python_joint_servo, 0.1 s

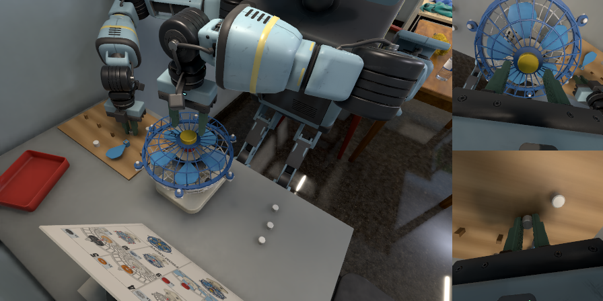R joints 121 72 -114 112 -98 70 15, 434 -397 25, 0 0 -100, -43 90 0, 17. L joints 137 -6 -95 73 110 -89 92, 471 -108 250, 0 -1 -100, 24 -97 1, 56. Torso joints 381. Base. Camera 789 165 644, -59 -31 -75, -55 83 10
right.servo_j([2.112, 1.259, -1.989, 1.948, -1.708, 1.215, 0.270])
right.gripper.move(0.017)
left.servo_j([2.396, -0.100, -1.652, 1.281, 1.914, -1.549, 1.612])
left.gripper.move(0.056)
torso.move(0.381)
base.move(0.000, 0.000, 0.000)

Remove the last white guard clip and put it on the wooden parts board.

right.servo_j([2.102, 1.253, -1.990, 1.940, -1.712, 1.206, 0.275])
right.gripper.move(0.030)
left.servo_j([2.395, -0.101, -1.652, 1.279, 1.914, -1.549, 1.611])
